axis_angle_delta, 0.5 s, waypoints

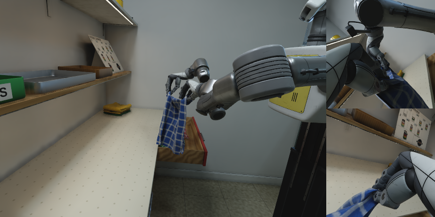R 603 -318 1130, 34 0 -94, 78 -56 28, 0, tips 16 36 134, 25 51 135, 7 53 136, -12 52 131. L 527 -169 1129, 39 -58 -72, -11 75 -66, 0, tips 17 -40 135, 26 -52 135, 7 -53 137, -11 -51 131. Base. Camera 681 741 1313, -5 -96 -26, -100 3 7

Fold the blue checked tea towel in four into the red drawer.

right position: 0.0 0.0 0.0; thumb: 0.1 1.3 -0.3; index: -0.2 -0.6 -0.3; middle: -0.1 -0.6 -0.2; ring: 0.0 0.0 0.0
left position: 0.0 0.0 0.0; gripper: 0.0; thumb: 0.3 -2.3 -0.9; index: -0.5 1.2 -0.5; middle: -0.1 0.9 -0.5; ring: 0.0 0.0 0.0
base: 0.0 0.0 0.0
